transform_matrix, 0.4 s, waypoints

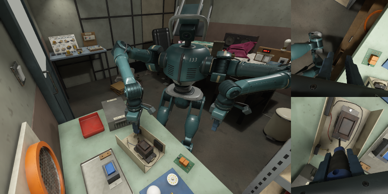R 538 -91 167, 0 1 -100, 96 27 1, 32. L 369 253 172, -1 0 -100, 97 -26 -1, 26. Base. Camera 925 177 662, -73 -40 -56, -46 89 -3
right matrix: -0.273 0.962 0.004 0.538 0.962 0.273 0.011 -0.091 0.009 0.006 -1.000 0.167; gripper: 0.032
left matrix: 0.259 0.966 -0.008 0.369 0.966 -0.259 0.001 0.253 -0.002 -0.008 -1.000 0.172; gripper: 0.026
base: 0.000 0.000 0.000

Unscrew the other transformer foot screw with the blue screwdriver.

right matrix: -0.783 0.622 -0.003 0.537 0.622 0.783 0.010 -0.092 0.009 0.006 -1.000 0.161; gripper: 0.000
left matrix: 0.259 0.966 -0.009 0.369 0.966 -0.259 0.001 0.253 -0.002 -0.009 -1.000 0.172
